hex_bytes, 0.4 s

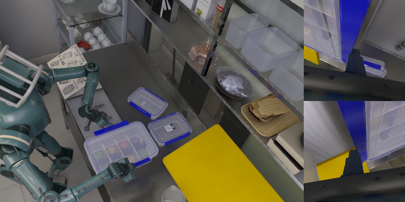R 59 1364 681, 46 77 44, -45 -23 86, 0. L -90 1372 960, 64 75 13, -46 25 85, 0. Base. Camera 1508, 9 76 65, 99 -11 0

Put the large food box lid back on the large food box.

81E7F2824800800800FFF81D80D81F800800800FF2800800800
